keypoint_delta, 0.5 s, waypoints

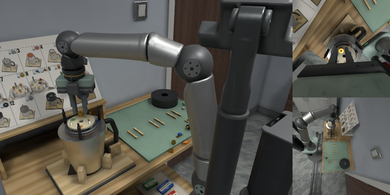R -225 383 666, 0 100 0, 100 0 0, 23. Base. Camera 620, 0 45 89, 100 0 0

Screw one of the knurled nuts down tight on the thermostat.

R500500500525500460474500538 B500500500
